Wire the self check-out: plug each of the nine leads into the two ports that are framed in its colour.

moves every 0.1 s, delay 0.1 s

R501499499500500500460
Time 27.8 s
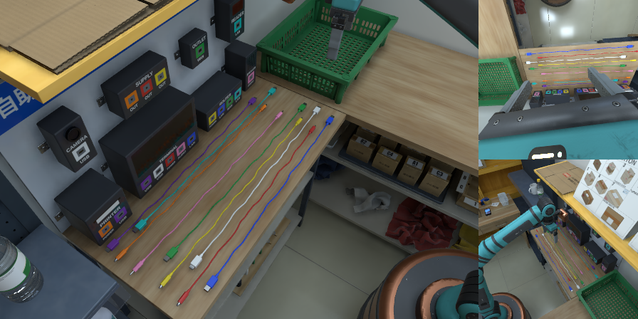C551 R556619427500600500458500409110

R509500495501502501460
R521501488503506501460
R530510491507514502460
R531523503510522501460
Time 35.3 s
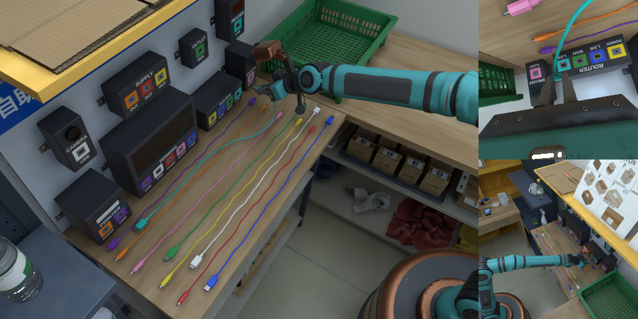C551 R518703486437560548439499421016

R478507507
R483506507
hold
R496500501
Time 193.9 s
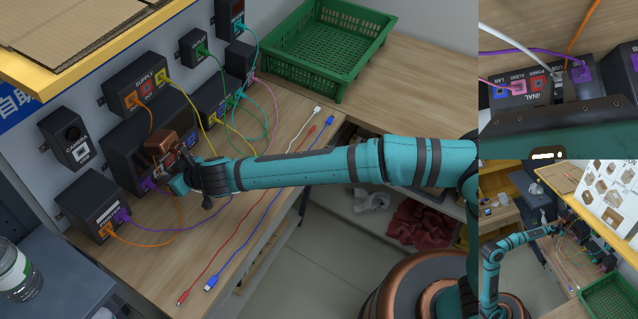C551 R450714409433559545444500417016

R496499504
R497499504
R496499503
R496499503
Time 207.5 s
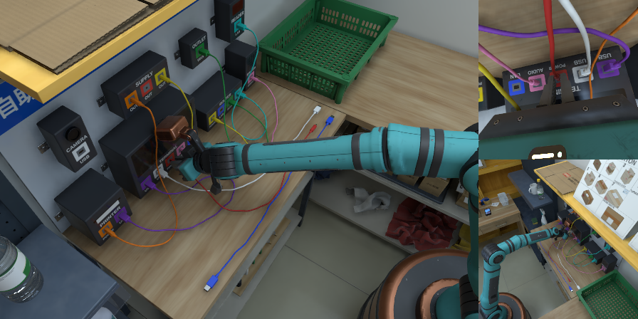C551 R455714421433559545444500417011

hold
hold
hold
R498499502
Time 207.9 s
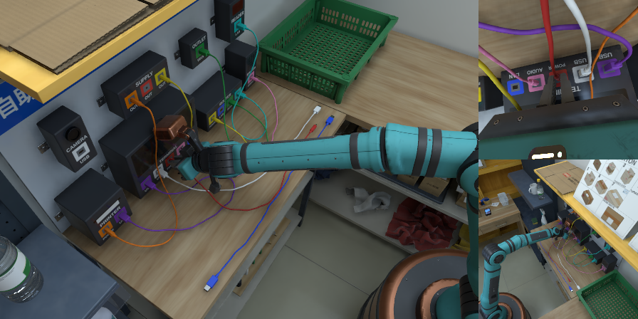C551 R454714421434560545444500417011

R501498501
R502498500
R502498500500501501519
hold
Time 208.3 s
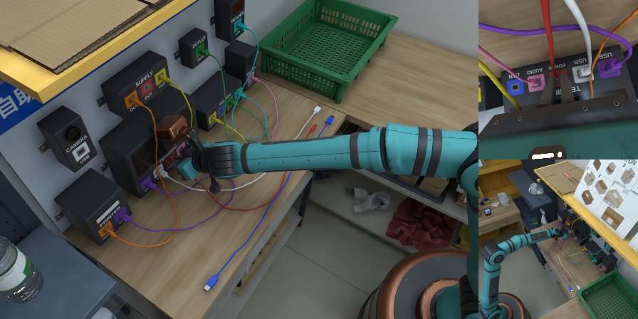C551 R454714421433559545444500417013

hold
hold
R502497499
R504494498
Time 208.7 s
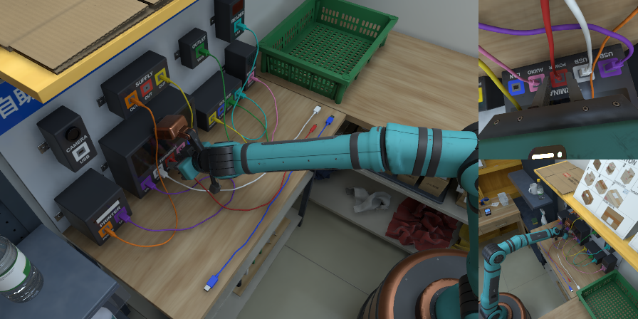C551 R455714421433559546443500418030

R508489495
R519484488
R531481480
R548477470499504500500
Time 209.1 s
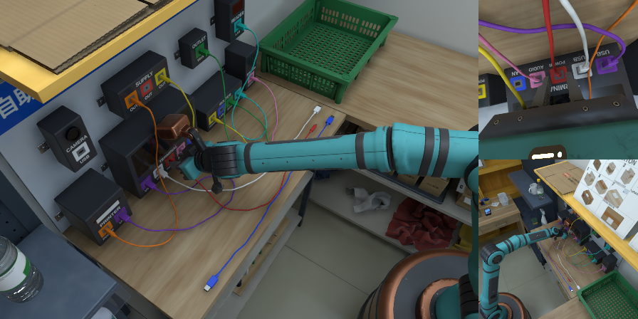C551 R457711419433559546443500418030

R561473462498508499495
R570471457496514498500
R575470456496517498500
R579471464495520498500
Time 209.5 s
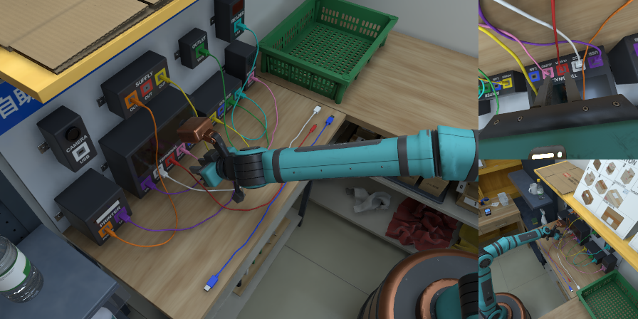C551 R475704408438560550437498423025

R583472475496522499500
R585475497496526499500
R585481520497530499500
R579488543497534499500
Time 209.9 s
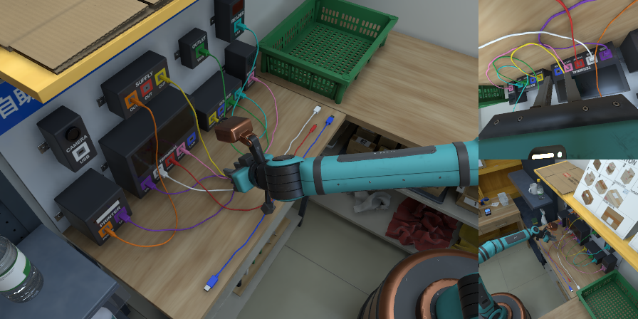C551 R499695401451563560420496440025

R573493559498537499500
R567496568499539498500
R564498570500539498500
R562499570501539498500
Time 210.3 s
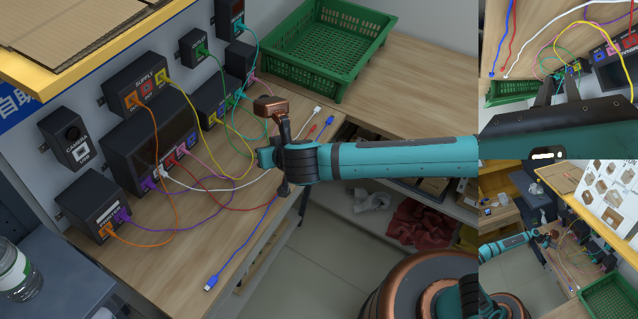C551 R521693418476565572404495473025

R561499569502539498500
R560499569503539498500
R559499567503539498500
R558502566504539497500
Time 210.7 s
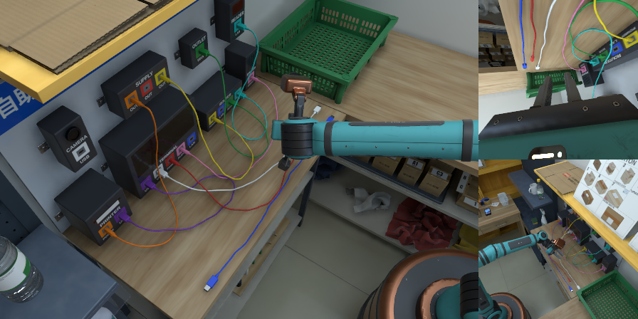C551 R540693438507564576401496513025

R557507563504538496500
R552522558504533495500
R546536551503527495500
R532544536502517496500
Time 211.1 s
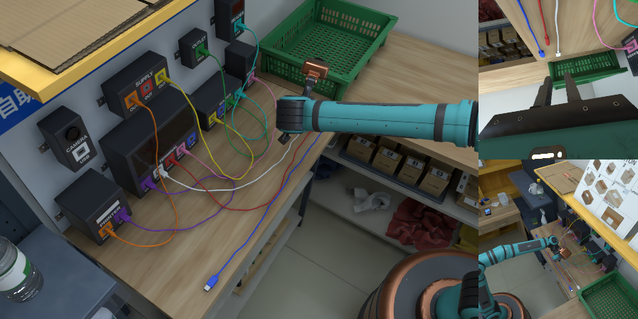C551 R556697457537561570412498548025

R520543522
R509533509
R504522503
R501512500
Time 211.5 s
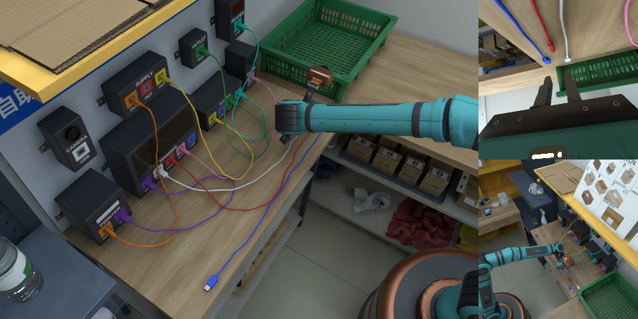C551 R563709464546559566418500558025

hold
hold
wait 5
R500499498
hold
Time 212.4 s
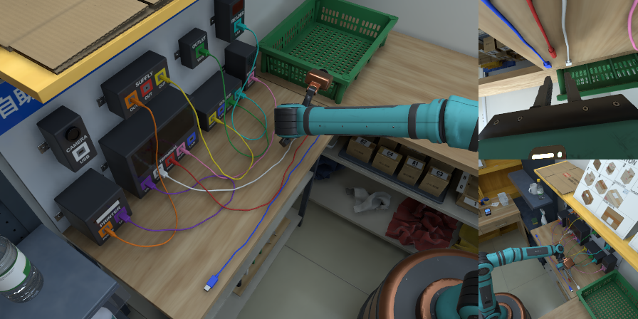C551 R563711464547559566418500558025

hold
R501512499500501500500
R501524499500502500500
R500532499
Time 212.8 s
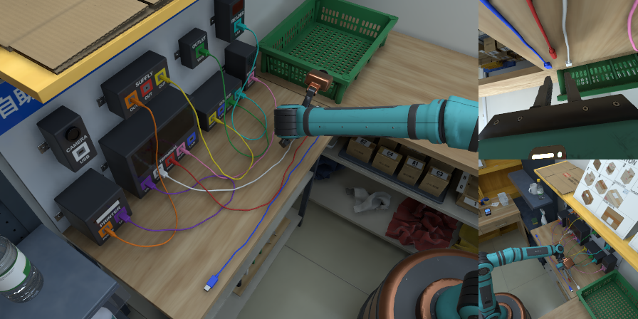C551 R563713464547559566419500558025

R500531499
R500523499
R501515499
R501508499
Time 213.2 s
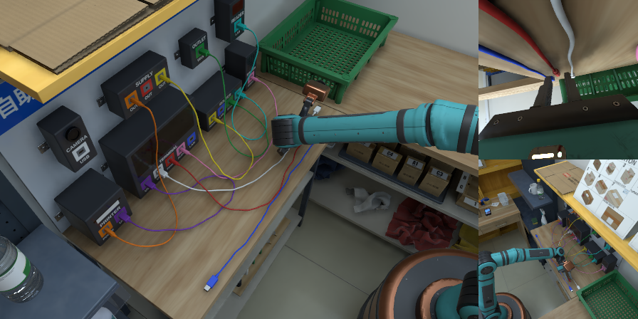C551 R563722464548559565419500559025

R501504499500500500475
hold
hold
hold
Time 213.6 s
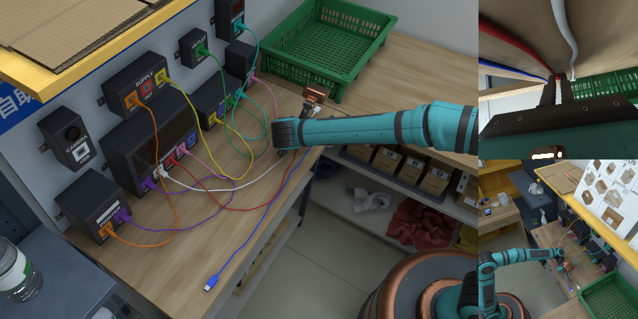C551 R563724464548559565419500559011

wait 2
R500483499
R499466497500499501500
R494443492499495502500
R489429485498490504500
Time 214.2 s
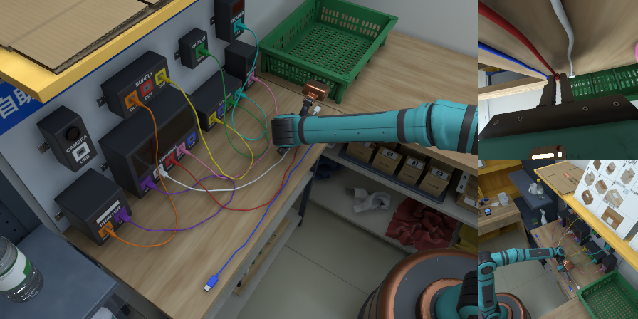C551 R562719464548559565419500559010

R481423477496481506500
R473424469495474508500
R465428464495468508500
R456433461495465507500
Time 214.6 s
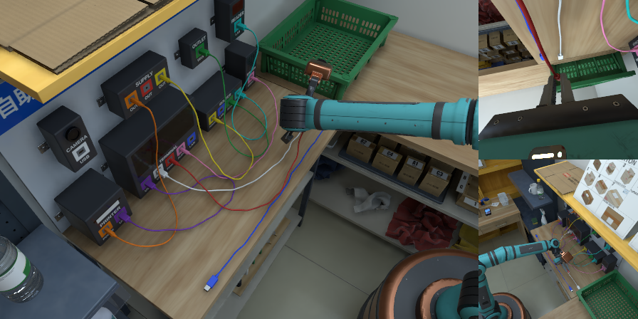C551 R556697457531564570410497543010

R448438461497464506500
R440444462497463505500
R433449464499462504500
R427453466499462503500
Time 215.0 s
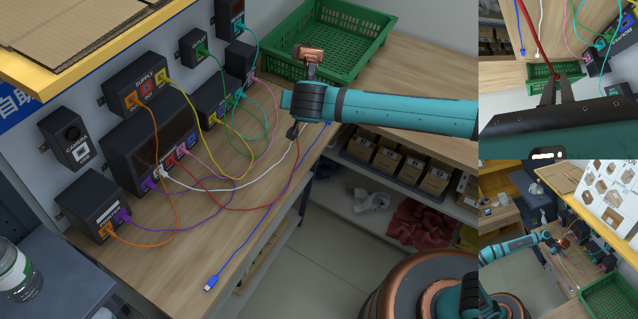C551 R541678446500568573400493507010

R423456468501462502500
R420458469502462501500
R419459469504462501500
R418459469505463501500
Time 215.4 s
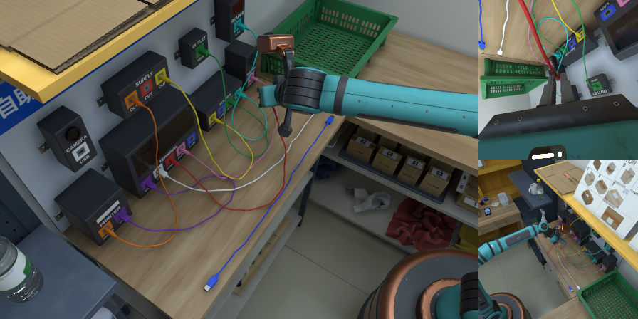C551 R521667437475568569404492473010

R418459468507463501500
R418460468508464502500
R418460469509465502500
R418462472508469502500
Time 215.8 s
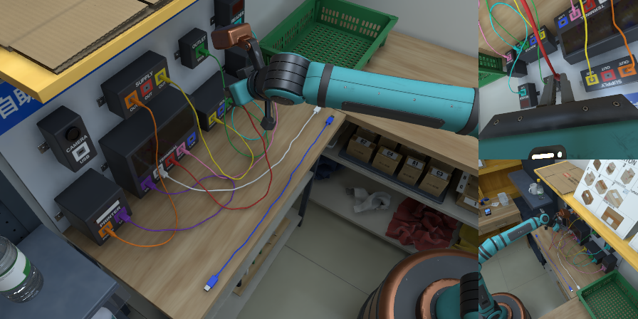C551 R492653427447563557424496435010

R416467479506477502500
R417476488504486502500
R428489499
R445499507
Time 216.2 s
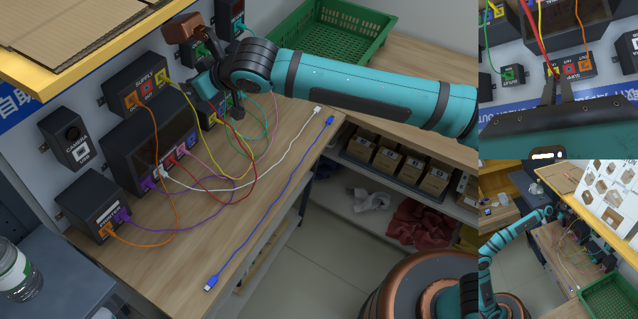C551 R467643420434560546442500418010

R465503509
R480503508
hold
R496501503
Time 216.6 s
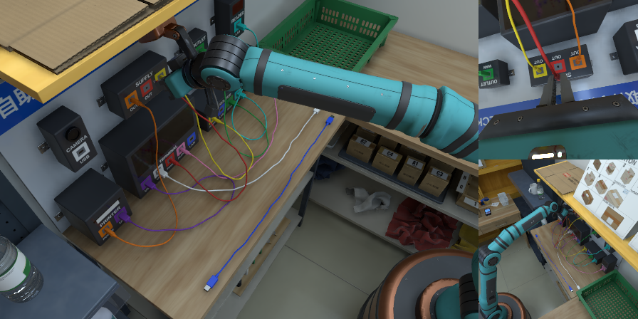C551 R456644423433559546443500418010

hold
hold
R501499500
hold
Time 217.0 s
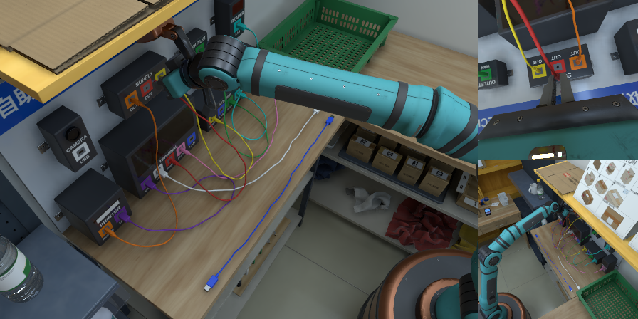C551 R455644423433559546443500418010

hold
hold
hold
R502498501
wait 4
R498509502
R494518505
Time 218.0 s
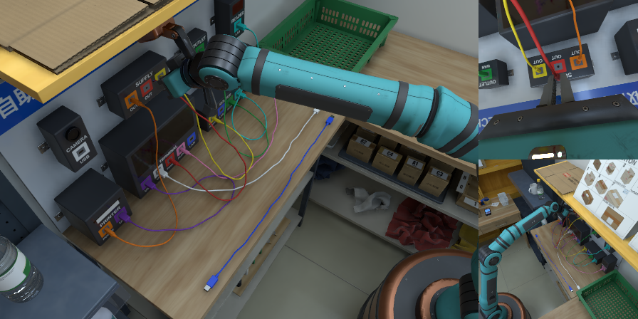C551 R455644424433559546443500418010

R492524506
R492523507
R493515506
R493507506
